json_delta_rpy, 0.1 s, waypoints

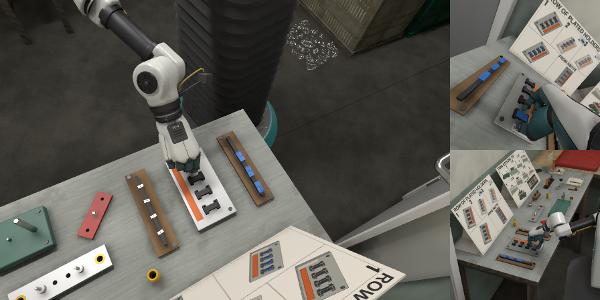R 356 -462 30, 6 -1 -100, 98 -21 6, 13, tips 15 27 124, 15 65 126, 7 44 67, -10 40 60, -22 41 54. Base. Camera 625 -629 684, -33 35 -88, 62 78 8

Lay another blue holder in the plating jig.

{"arm": {"position": {"x": 2.0, "y": 4.0, "z": 8.7}, "rotation": {"roll": -0.2, "pitch": 0.0, "yaw": -3.5}, "grip": 0.14, "thumb": {"thumb_x": 0.1, "thumb_y": 0.4, "thumb_z": -0.1}, "index": {"index_x": -0.3, "index_y": 0.7, "index_z": 0.0}, "middle": {"middle_x": 0.0, "middle_y": -0.8, "middle_z": 5.2}, "ring": {"ring_x": 0.0, "ring_y": -0.3, "ring_z": 5.0}, "little": {"little_x": 0.6, "little_y": -2.0, "little_z": 4.2}}, "base": {"forward": 0.2, "left": 0.4, "turn_left": 0.0}}
